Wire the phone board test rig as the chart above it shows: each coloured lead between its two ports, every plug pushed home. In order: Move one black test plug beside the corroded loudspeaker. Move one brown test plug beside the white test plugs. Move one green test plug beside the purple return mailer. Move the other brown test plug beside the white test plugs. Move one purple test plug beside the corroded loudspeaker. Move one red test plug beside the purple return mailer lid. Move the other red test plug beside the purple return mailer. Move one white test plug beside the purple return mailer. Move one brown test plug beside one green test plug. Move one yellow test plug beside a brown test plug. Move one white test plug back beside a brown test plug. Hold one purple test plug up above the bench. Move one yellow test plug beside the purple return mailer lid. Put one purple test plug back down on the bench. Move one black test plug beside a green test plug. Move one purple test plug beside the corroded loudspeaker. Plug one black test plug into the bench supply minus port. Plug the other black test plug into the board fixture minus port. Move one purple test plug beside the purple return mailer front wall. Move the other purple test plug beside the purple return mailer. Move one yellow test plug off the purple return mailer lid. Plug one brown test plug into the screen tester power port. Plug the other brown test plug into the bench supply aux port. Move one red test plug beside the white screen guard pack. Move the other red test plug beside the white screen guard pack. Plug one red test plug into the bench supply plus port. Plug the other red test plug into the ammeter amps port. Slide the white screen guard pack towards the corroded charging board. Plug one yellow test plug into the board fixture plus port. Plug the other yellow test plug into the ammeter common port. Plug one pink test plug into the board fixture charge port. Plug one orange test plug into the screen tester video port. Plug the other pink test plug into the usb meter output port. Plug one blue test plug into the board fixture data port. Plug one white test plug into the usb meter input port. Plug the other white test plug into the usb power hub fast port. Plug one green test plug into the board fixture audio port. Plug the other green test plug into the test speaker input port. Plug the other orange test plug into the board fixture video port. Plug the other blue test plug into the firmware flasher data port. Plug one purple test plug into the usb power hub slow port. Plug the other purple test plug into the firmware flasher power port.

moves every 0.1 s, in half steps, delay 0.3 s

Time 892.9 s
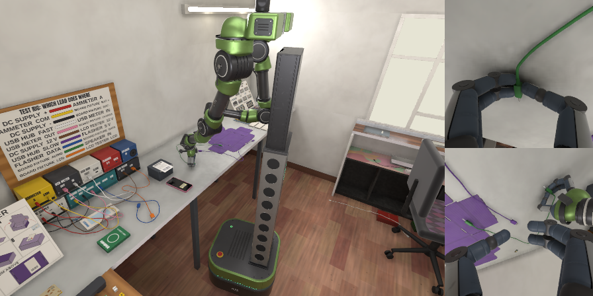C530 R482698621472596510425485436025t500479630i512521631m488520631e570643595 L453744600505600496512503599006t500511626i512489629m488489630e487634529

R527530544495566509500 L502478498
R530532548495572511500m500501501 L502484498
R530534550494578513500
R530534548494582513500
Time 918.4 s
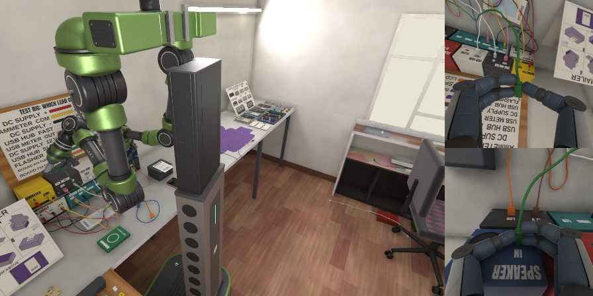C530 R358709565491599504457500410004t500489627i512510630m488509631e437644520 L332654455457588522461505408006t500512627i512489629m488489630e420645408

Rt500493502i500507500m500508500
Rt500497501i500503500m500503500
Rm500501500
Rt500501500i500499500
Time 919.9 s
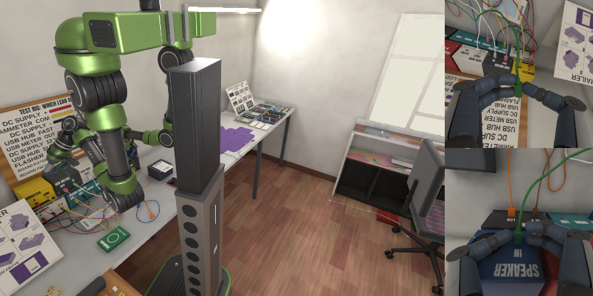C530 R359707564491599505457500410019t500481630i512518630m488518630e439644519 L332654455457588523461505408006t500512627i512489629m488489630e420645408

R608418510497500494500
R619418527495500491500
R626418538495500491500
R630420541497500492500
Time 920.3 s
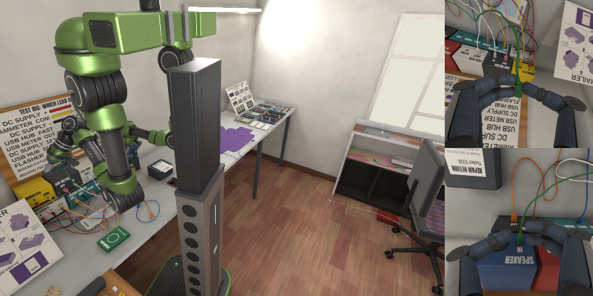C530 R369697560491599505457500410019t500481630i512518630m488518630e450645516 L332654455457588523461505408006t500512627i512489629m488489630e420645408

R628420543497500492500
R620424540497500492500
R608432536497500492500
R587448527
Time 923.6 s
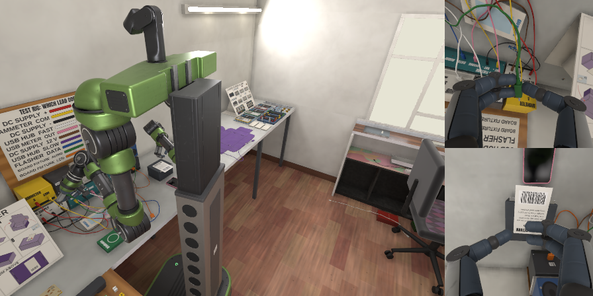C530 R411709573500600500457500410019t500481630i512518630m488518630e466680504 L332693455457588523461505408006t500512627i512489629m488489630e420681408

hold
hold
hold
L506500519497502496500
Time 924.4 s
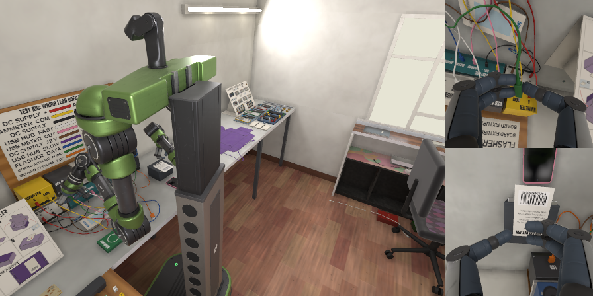C530 R411711573500600500457500410019t500481630i512518630m488518630e466685505 L332695456458588522461504408006t500512627i512489629m488489630e419686409

L529500637493532489500
L529500649493534489500
L528502657495534491500
L528508659493530489500
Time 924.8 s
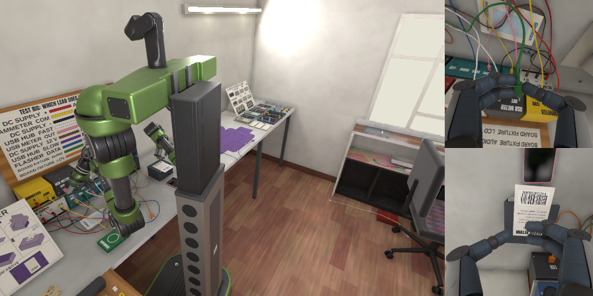C530 R411711573500600500457500410019t500481630i512518630m488518630e466685505 L335695472466592521451502413006t500512627i512489629m488489630e412686416

L531520653492526487500
L533546635488518482500
L536578613484512480500
L531608585480504479500
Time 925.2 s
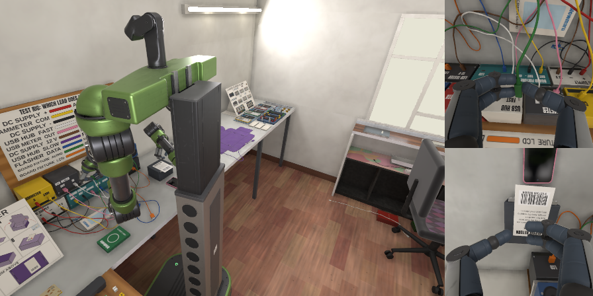C530 R411711573500600500457500410019t500481630i512518630m488518630e466685505 L340696498475594522436502423006t500512627i512489629m488489630e405683430

L527628560478500479500
L513630540480496483500
L500620532485496488500
L484596530491496493500
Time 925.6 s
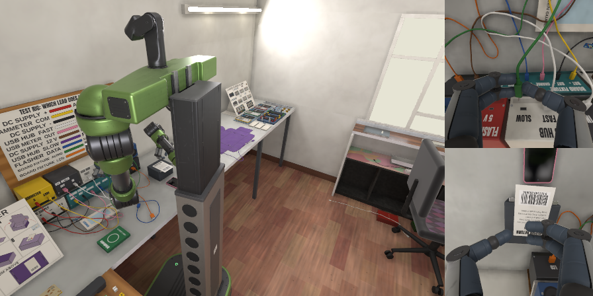C530 R411711573500600500457500410019t500481630i512518630m488518630e466685505 L345709516487598514432502427006t500512627i512489629m488489630e401678445

L472572533497496496500
L464552530500496498500
L464538526
L476522515
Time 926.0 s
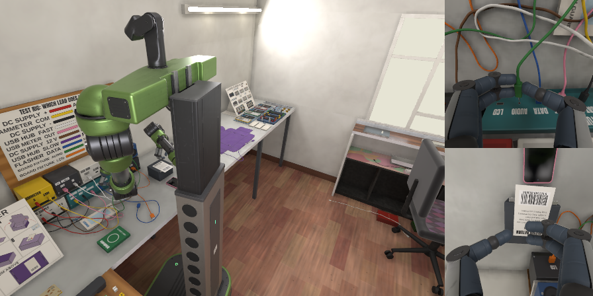C530 R411711573500600500457500410019t500481630i512518630m488518630e466685504 L345728522494600505433500425006t500512627i512489629m488489630e398673453

hold
hold
L500500498
hold
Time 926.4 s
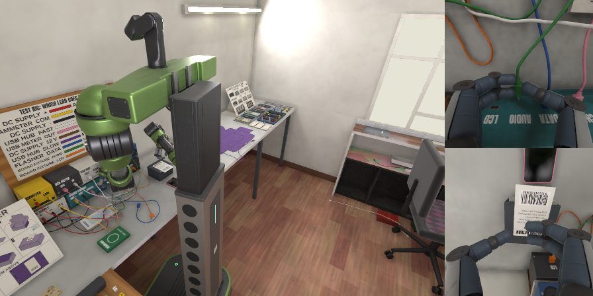C530 R411711573500600500457500410019t500481630i512518630m488518630e466685504 L340734526495600505435500424006t500512627i512489629m488489630e393668460

hold
hold
hold
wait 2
L501498496
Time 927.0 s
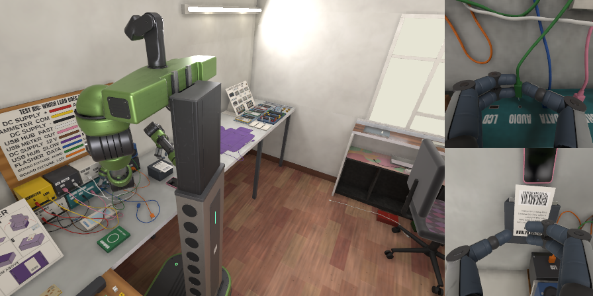C530 R411711573500600500457500410019t500481630i512518630m488518630e466685504 L339735526494600505435500424006t500512627i512489629m488489630e393668460

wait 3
L498496498502500502500
L496494498503500504500
L494492499505502507500
L494494499505502507500
L494496501
L494498503
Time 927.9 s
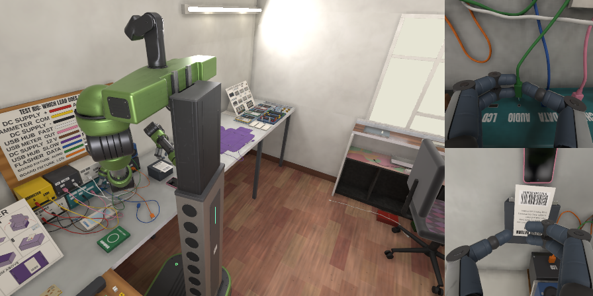C530 R411711573500600500457500410019t500481630i512518630m488518630e466685504 L339734526493600506435500424006t500512627i512489629m488489630e393668460

L491498505
L491498505
hold
hold
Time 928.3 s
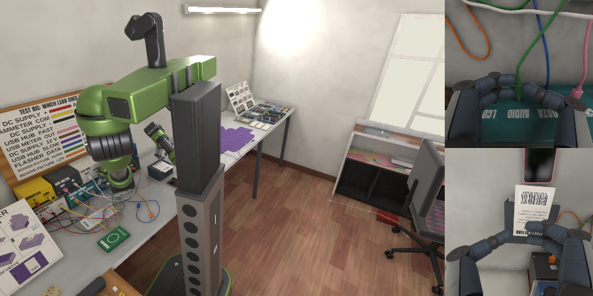C530 R411711573500600500457500410019t500481630i512518630m488518630e466685504 L338734527491599508434500425006t500512627i512489629m488489630e393669459

hold
hold
hold
hold
L500498498
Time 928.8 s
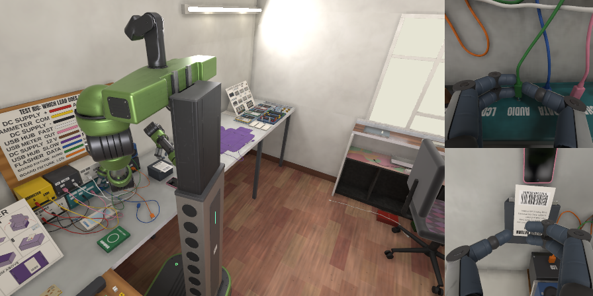C530 R411711573500600500457500410019t500481630i512518630m488518630e466685504 L337734528491599508434500425006t500512627i512489629m488489630e392668460

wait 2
Lt500491495i500507497m500508496
Lt500488492i500510495m500511494
L496498499t500487492
L494498503m500511494
L491496505
L489496505
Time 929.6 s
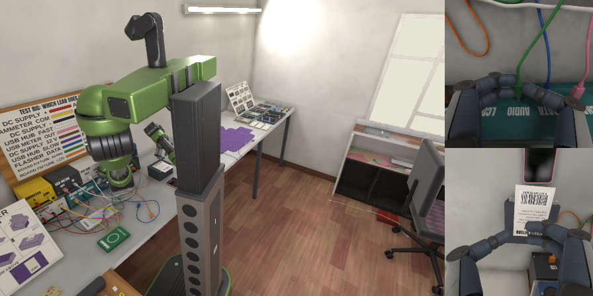C530 R411711573500600500457500410019t500481630i512518630m488518630e466685504 L337734528491599508434500425005t500511627i512489629m488489629e392668460

L487496506
L485496506
hold
hold
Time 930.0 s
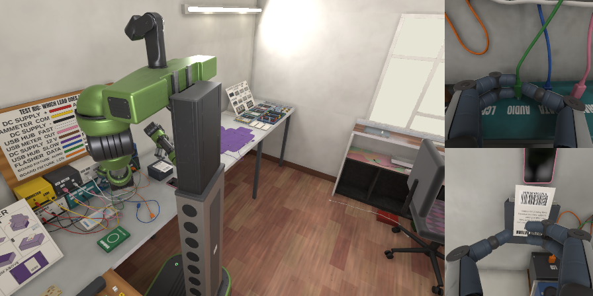C530 R412711573500600500457500410019t500481630i512518630m488518630e466685504 L336734528491599508434500425004t500510627i512490629m488489630e392667461

L491494505
hold
hold
hold
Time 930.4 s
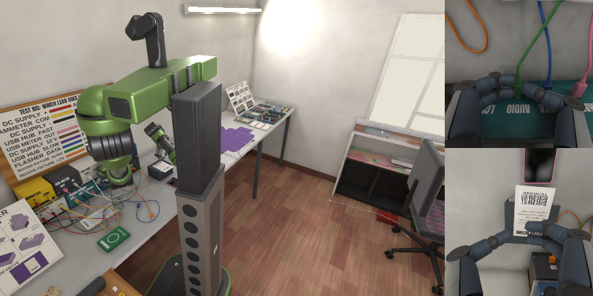C530 R412711573500600500457500410019t500481630i512518630m488518630e466685505 L335734529491599507434500425004t500510627i512489629m488489630e391666462

L491496505
L487496504
L485494508
L483494508
L483494510
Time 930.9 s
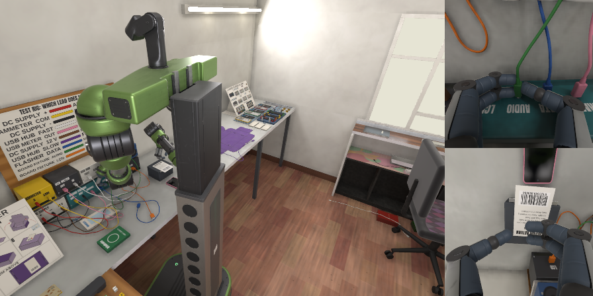C530 R412711573500600500457500410019t500481630i512518630m488518630e466685505 L335734529491599508434500425004t500510627i512489629m488489630e391666462

L483494510
hold
hold
hold
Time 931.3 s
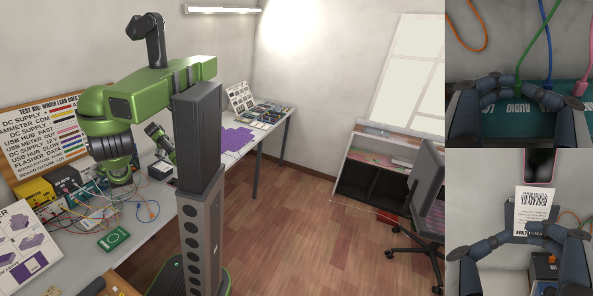C530 R412711573500600500457500410019t500481630i512518630m488518630e466685505 L335734529491599507434499425004t500510627i512489629m488489630e390665462

L496494499
L500496498
L501496496
hold
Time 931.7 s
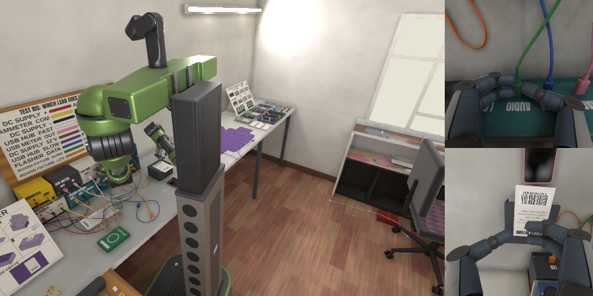C530 R412711573500600500457500410019t500481630i512518630m488518630e466685505 L334734530491599508434500425004t500510627i512489629m488489630e390665463

hold
hold
hold
hold
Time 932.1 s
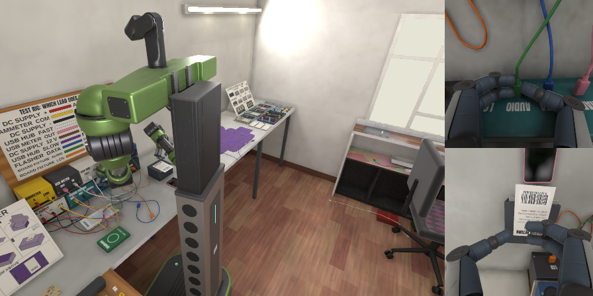C530 R411711573500600500457500410019t500481630i512518630m488518630e465685505 L334734529491599508434500425004t500510627i512489629m488489630e390665462

hold
Lt500490494i500509496m500510495
Lt500497498i500503498m500504498
Lt500505501i500496500m500496500
L501498496500502500500t500508503i500494501m500494501
L501498496502502500500t500509502i500493501m500494500
L505496495t500506502m500495500
L509492491t500502500i500498500m500498500
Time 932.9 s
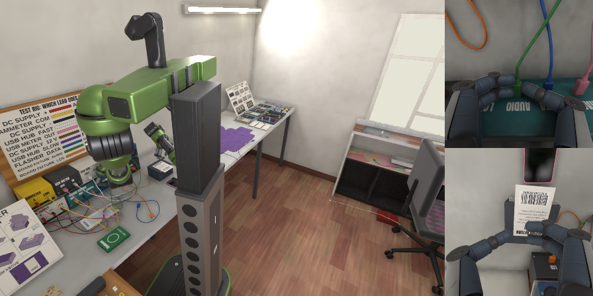C530 R411711573500600500457500410019t500481630i512518630m488518630e466685504 L334734529491599508434500425009t500512627i512487630m488487630e390665462

L518484486502500500500
L529470481502496502500i500501500m500501500
L542458475502492502500
L550448468502486502500
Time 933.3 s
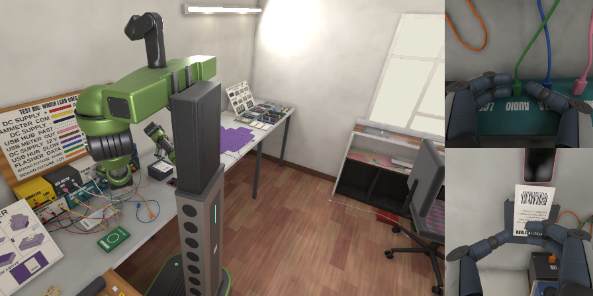C530 R411711573500600500457500410019t500481630i512518630m488518630e466685504 L335733529491599509433500426020t500519629i512482630m488482630e391666461

L557448463506482501500
L558462457512476502500
L557482451520472503500
L551496448528468504500
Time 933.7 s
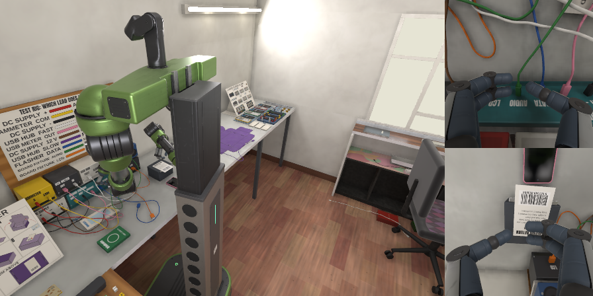C530 R411711573500600500457500410019t500481630i512518630m488518630e466685504 L341727525489599510437500422019t500519629i512482630m488483630e395671456

L549504450536464505500
L546506454542458503500
L550508454544452500500
L554508455547444494500
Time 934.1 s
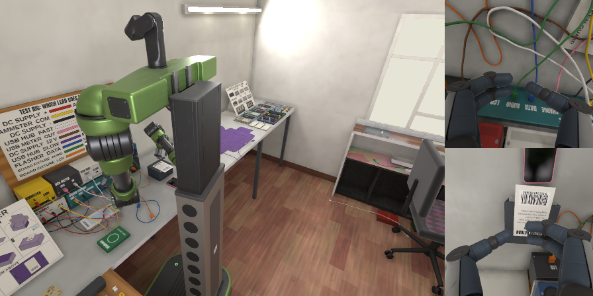C530 R411711573500600500457500410019t500481630i512518630m488518630e466685504 L350723518485597519450509414019t500519629i512483630m488483630e401677446

L558508453548438488500
L564508454546432484500
L568506454543428477500
L570506455538424473500
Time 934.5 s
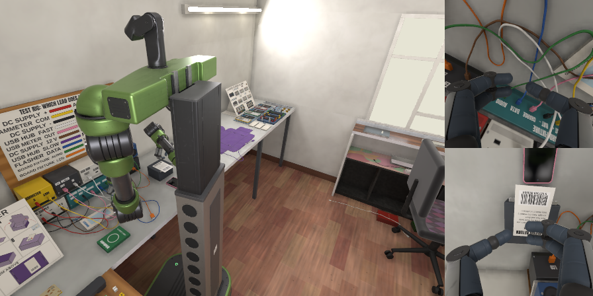C530 R411711573500600500457500410019t500481630i512518630m488518630e466685505 L357725511477590538475532409019t500519629i512483630m488483630e408683431

L572504457534420468500
L574504459527418463500
L576504461521418460500
L575502463514420457500
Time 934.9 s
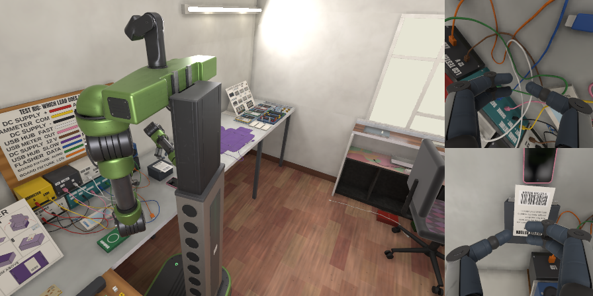C530 R411711573500600500457500410019t500481630i512518630m488518630e466685505 L368726504470583548516554417019t500519629i512483630m488483630e415686416

L573502463508420457500
L569500465500422456500
L567500466494426455500
L563500468488430456500
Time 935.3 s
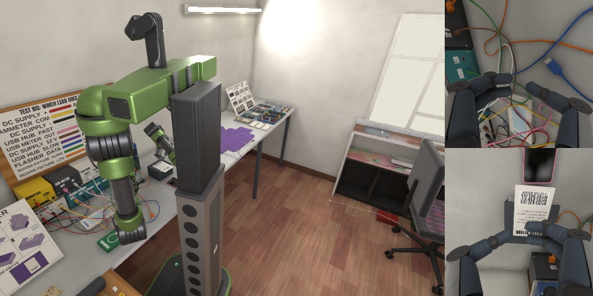C530 R411711573500600500457500410019t500481630i512518630m488518630e466685505 L380726498466584542561554442019t500519629i512483630m488483630e419686407

L559500467485434460500
L555500465481440463500
L551500462476444467500
L550498458474448470500
